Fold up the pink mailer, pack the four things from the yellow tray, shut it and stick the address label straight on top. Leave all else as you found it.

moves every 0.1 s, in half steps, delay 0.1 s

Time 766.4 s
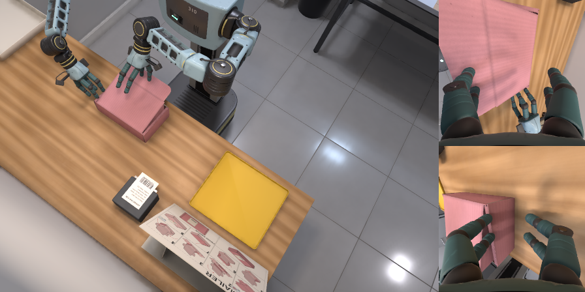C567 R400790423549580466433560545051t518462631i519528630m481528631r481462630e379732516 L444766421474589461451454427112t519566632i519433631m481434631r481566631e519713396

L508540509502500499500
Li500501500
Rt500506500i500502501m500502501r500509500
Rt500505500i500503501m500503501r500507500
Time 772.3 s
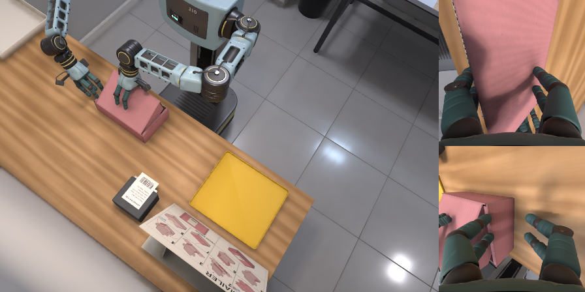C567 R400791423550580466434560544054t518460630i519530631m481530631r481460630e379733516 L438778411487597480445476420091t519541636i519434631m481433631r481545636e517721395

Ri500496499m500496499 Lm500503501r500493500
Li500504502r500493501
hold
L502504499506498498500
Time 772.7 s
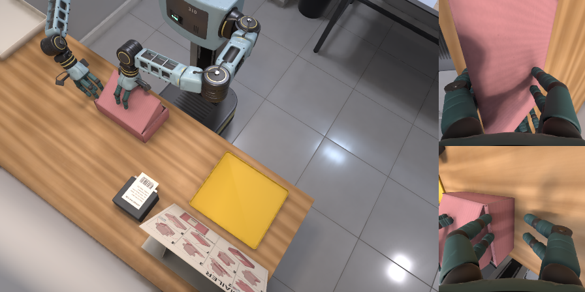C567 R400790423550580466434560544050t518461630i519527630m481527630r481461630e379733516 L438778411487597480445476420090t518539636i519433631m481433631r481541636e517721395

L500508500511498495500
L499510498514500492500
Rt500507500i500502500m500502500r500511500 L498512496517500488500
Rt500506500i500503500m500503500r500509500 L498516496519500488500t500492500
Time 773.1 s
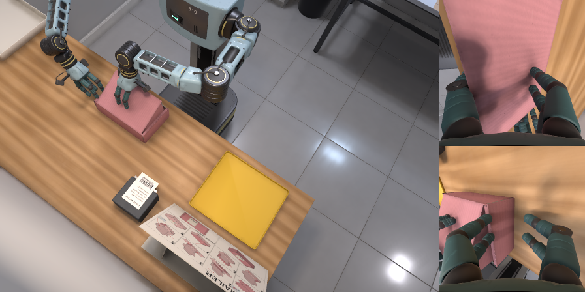C567 R400790423550580466434560544049t518461630i519526630m481526630r481461630e379733516 L438778411489598484445481419087t518537636i519434631m481433631r481539637e516722395

Ri500504501m500504501r500508501 L498520496519500488500
L500522496519500488500i500505502
Rt500508500i500498500m500498500r500512500 L499526494520500487500t500494500i500504502r500497500
L499526494520500487500
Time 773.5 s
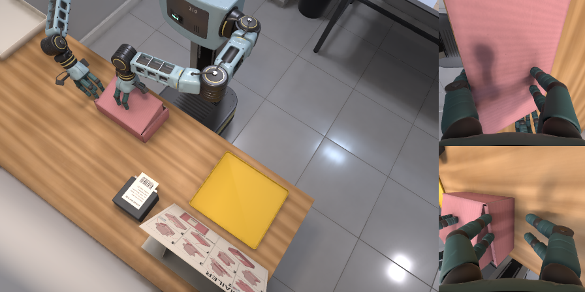C567 R400790423549580466434560545053t519461631i519530631m481530631r481461630e379733516 L438779411494599491444489418090t518538636i519431630m481432630r481541637e515723396

hold
hold
L501508497t500496500i500504502r500499500
Lt500498500i500503501r500499500
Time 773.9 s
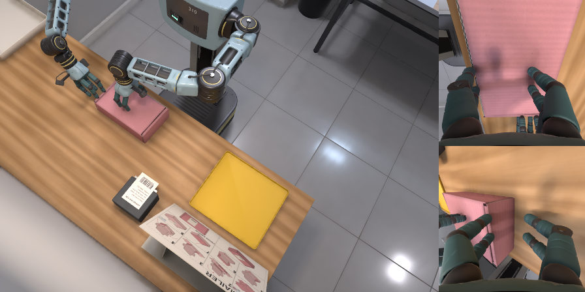C567 R400790423550580466434560544050t518461631i519527630m481527630r481461630e379733516 L438782411499600498444498417082t518533636i519434632m481435632r481537637e513726396

Lt500498500r500499500
Lt500497500r500498500
Rt500507500i500501500m500501500r500511500
Ri500502500m500502500r500510500 L508506508t500499500r500499500
L513508516504500498500t500502500i500499500r500501500
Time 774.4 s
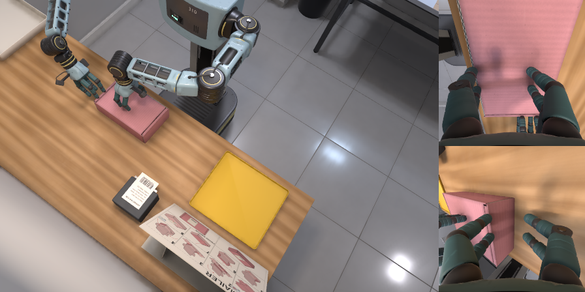C567 R400790423550580466434560544050t519461631i519527630m481527630r481461630e379733516 L438782411499600499444498417078t518531636i519436633m481436632r481537636e513726396

Ri500501500m500501500r500511500 L518512523t500505499r500504501
Rt500508500i500498500m500498500r500513500 L518516523t500506499r500504502
L515514515t500519494i500499499m500499499r500514499
L510514509t500533494r500519496
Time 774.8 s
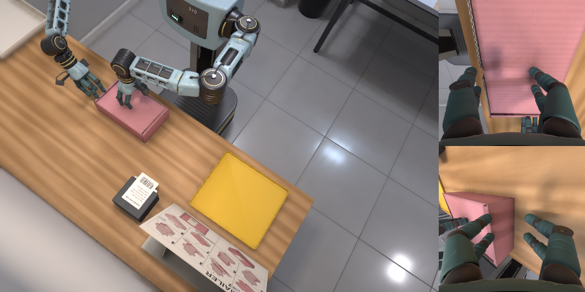C567 R400790423550580466434560544051t519461631i519528630m481528630r481461630e379733516 L440783414498600499444498417085t518537635i519435633m481436632r481546637e515726396

Rt500508500 Lt500530495i500499499m500498499r500522493
Lt500517498i500499499r500523491
Rt500507500i500501500m500501500r500511500 Lt500504500r500521491
Rt500506500i500503500m500503500r500509500 L501504497501500497500r500515492
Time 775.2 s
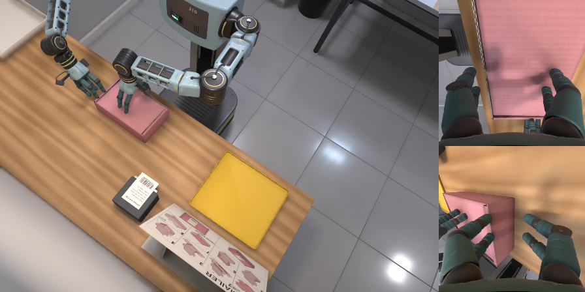C567 R400790423550580466434560544049t519461631i519526630m481526630r481461630e379733516 L441784415499600500444499417112t518568630i519435632m481435631r481566631e515727395

Rt500505500i500505500m500505500r500508500 Lt500498501
Rm500504501r500507501 Lr500496502
R505510502t500508500i500498500m500498500r500512500 L506482498t500487501i500510500m500511500r500480505
R506490508507502506500t500509500r500513500 L515442495t500486501i500512500m500512500r500478505
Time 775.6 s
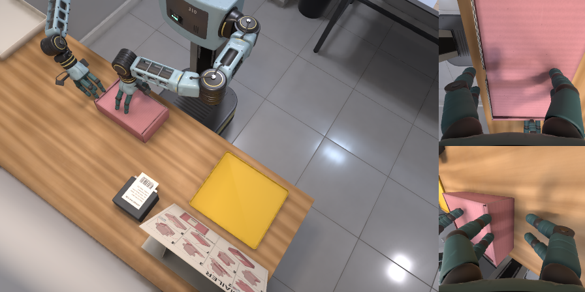C567 R400791423550580466434560544054t519460630i519530630m481530630r481460630e379733516 L441784415500600499444499417112t518567630i519434631m481434631r481575627e515727395

R504468514507506506500 L531420476496500502500t500487500m500511500r500482503
R503450518507508506500e497472519 L548432444488500507500t500489499i500510499m500510499r500486500
R503440523511516504500t500507500i500495500m500495500r500511499e499464518 L563458414478500514500t500489500i500510500m500511500r500487501
R508442529523534503500t500508499i500492499m500492499r500510498 L571480393473500518500t500488500i500511500m500511500r500487500
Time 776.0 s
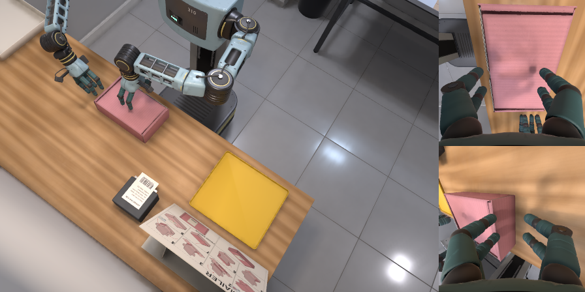C567 R400786425547582467434558548042t519469630i519527630m481527630r481471630e378731518 L446774410498600496444495417086t518550631i519448631m481448631r481553631e520722394

R512452534538550503500t500502501i500498501m500498501r500502501 L574490383471500519500t500488500i500511500m500512500r500487500
R509468526534544503500t500511501i500490501m500490501r500510501 L556494413480498513500t500488500i500511500m500511500r500488500
Rt500510501i500491501m500491501r500509501 L531498452488498507500t500488500i500511500m500511500r500488500
Rt500512500i500489501m500489501r500511501 Lt500488500i500511500m500512500r500488500
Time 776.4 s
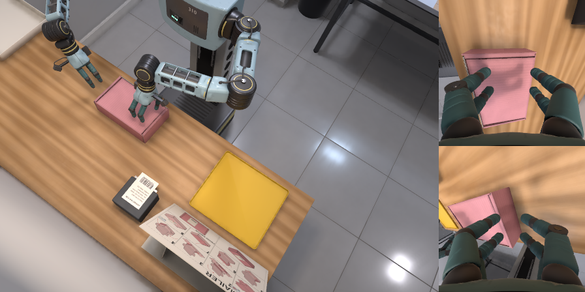C567 R401778429538588471447547571027t519477631i519520631m481520631r481479631e378724522 L456772393488598482446478419059t518536631i519460631m481461631r481538631e537721390

Rt500506500i500495500m500495500r500505500 L501500497t500489500i500512500m500512500r500488500
Rt500506500i500496500m500496500r500504500 Lt500495500i500512500m500511500r500490500
R503500503500500500500t500503499i500495498m500495498r500505498 Lt500496500i500506500m500506500r500495500
Rt500507497i500489496m500489496r500511496 Li500506500m500505500r500496500
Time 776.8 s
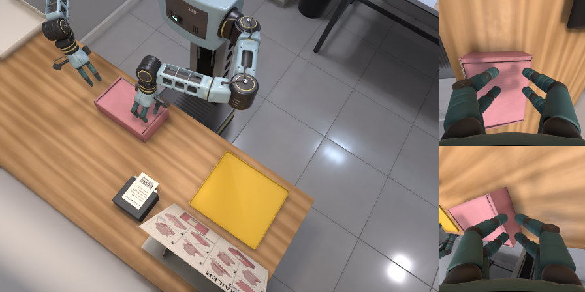C567 R401778430538588472449545573009t519487631i519512631m481512631r481487631e378724522 L457772392488597481446477419035t518524631i519473632m481474631r481526631e539721389

Rt500503499i500496499m500496499r500504499 Lt500495499i500505499m500505499r500495499
Rt500506498i500492497m500492497r500507497 Lt500499500i500502500m500502500r500498500
R503498501502502499500t500497501i500503501m500503501r500497501 L505498496498500501500t500501500i500501500
R502492506507510501500t500498502i500505502m500504502r500496502 L516498478493500505500
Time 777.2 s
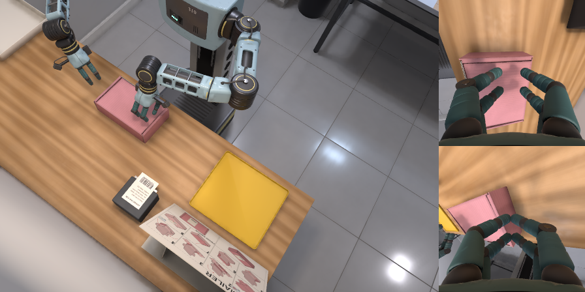C567 R401778430538588472449545573000t519492630i519505629m481506629r481493629e378724522 L457772392488597481446477419028t518521631i519477631m481478631r481522631e539721389

R505488511513518501500m500505502r500496502 L529496457488500507500t500501500
R506484515516524502500 L538496442485500511500
R509484516520526502500 L542496436485500511500
R508482514520528502500 L543496433483500512500
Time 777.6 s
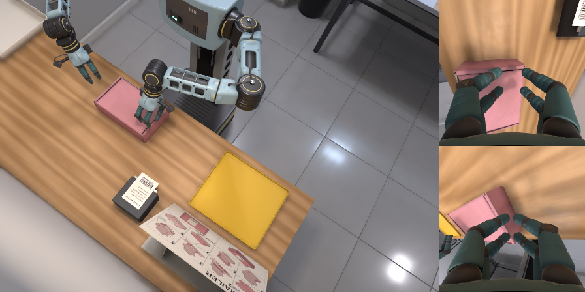C567 R402777431535590474456540581005t519489632i519510631m481511631r481489631e379722522 L461771385483595475447470421030t518523631i519477631m481477631r481523631e544721389

R506482515520528502500 L544496431483500512500
R507482517522530501500 L553494416478498514500
R508482518522530501500 L562494401474498516500
R508480518525532502500 L569494387471498519500
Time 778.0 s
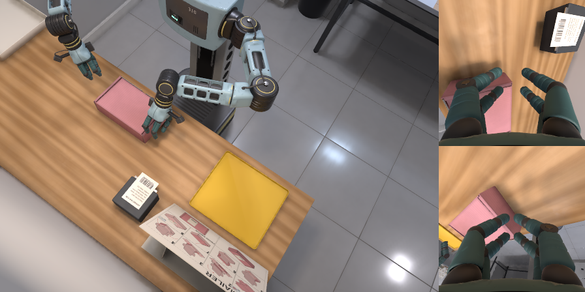C567 R402774434530593480470529591005t519489632i519511631m481511631r481489631e379720522 L468771372477591465450458424030t518523631i519477631m481477631r481523631e556723390

R508480518525534502500 L572494384469500520500
R506480519525534502500 L572492384469500520500
R508482523525536502500 L571492382469500520500e577514532
R508488538523548508500 L571492382469498520500e566510532
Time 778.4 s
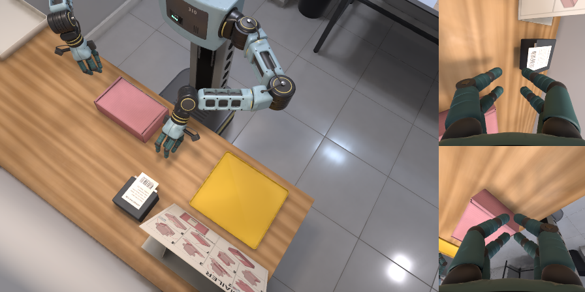C567 R403771437526596488488516598005t519489632i519511631m481511631r481489631e379717520 L479770353468581451455442432030t518523631i519477631m481477631r481523631e571726394

R511492552522562515500 L571492382469498520500
R513498564520570522500e504478535 L572492384469498520500
R513498566519572524500e505480531 L562492386471498519500
R511498556518562521500e504482520 L526496395480500513500
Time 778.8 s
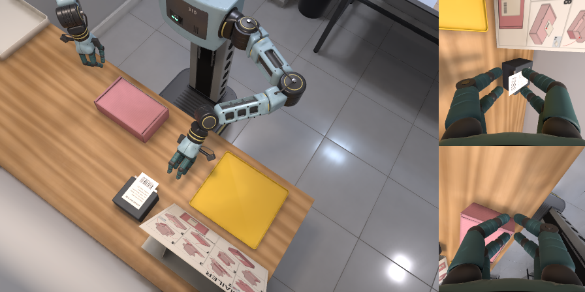C567 R405770445514599492521505598005t519489632i519511631m481511631r481489631e380715523 L491768333460568439463427443030t518523631i519477631m481477631r481523631e581728399

R509498546514552518500 L487498403488500507500
R505500537513542514500 L454498409
R504500533511536510500 L445498419
R504500524508524508500 L457496447
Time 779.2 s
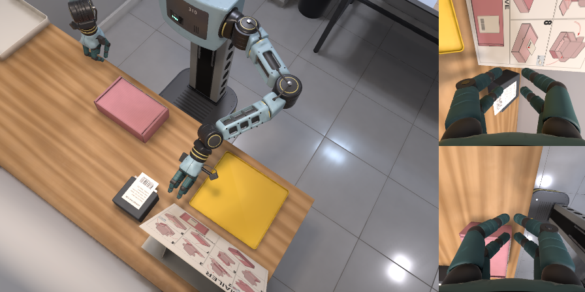C567 R406770453502600498549501587005t519489632i519511631m481511631r481489631e380712527 L489768316457562435466422448030t518523631i519477631m481477631r481523631e578729397

hold
hold
hold
hold
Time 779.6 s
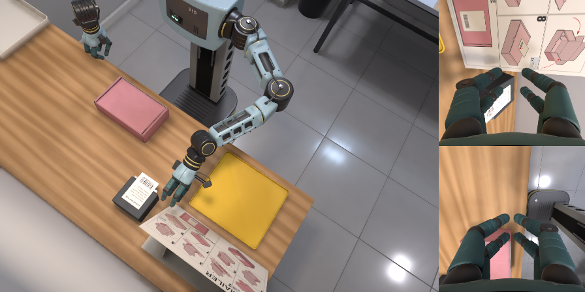C567 R406770455500600500556500583005t519489632i519511631m481511631r481489631e381712527 L486768311457562434466421448030t518523631i519477631m481477631r481523631e570729394

hold
hold
hold
L500498504
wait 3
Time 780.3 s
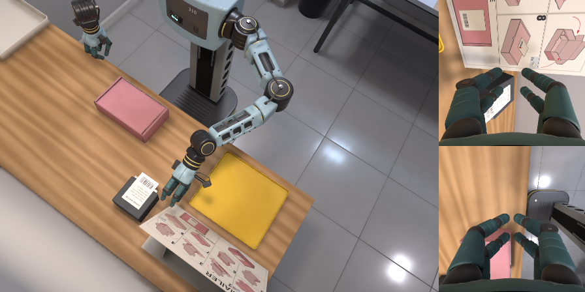C567 R406770455500600500556500583005t519489632i519511631m481511631r481489631e381712527 L485768311457562434466421448030t518523631i519477631m481477631r481523631e570729394

B499499500
B495492500
B487480501
B478466502
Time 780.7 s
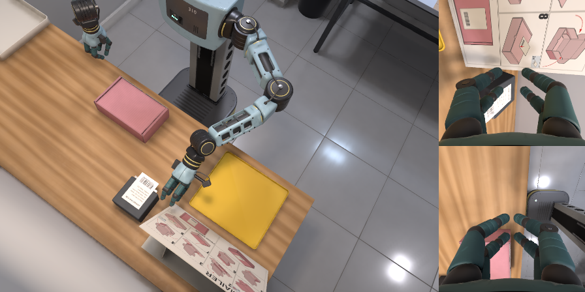C567 R406770456499600501556500583005t519489632i519511631m481511631r481489631e380712528 L485769313457562434467421448030t518523631i519477631m481477631r481523631e570729395

B471457502
B468452502
B469453502
B473459502
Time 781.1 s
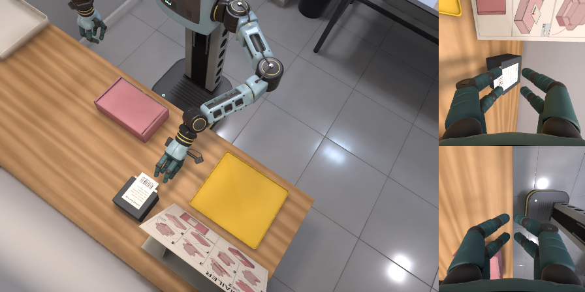C567 R397770477500600500555500583005t519489632i519511631m481511631r481489631e373712546 L477767334458561434467421448030t518523631i519477631m481477631r481523631e563729413

B480470501
B489484500
hold
hold
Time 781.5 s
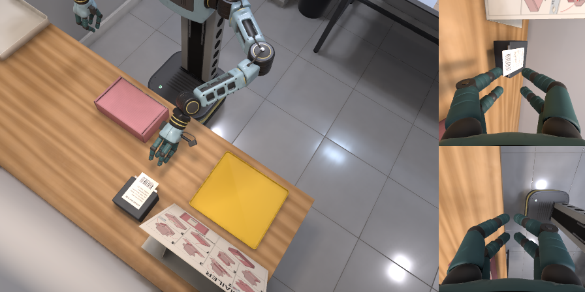C567 R392770488500600500555500583005t519489632i519511631m481511631r481489631e367712559 L473767346458562433467421448030t518523631i519477631m481477631r481523631e557729428

hold
hold
hold
hold
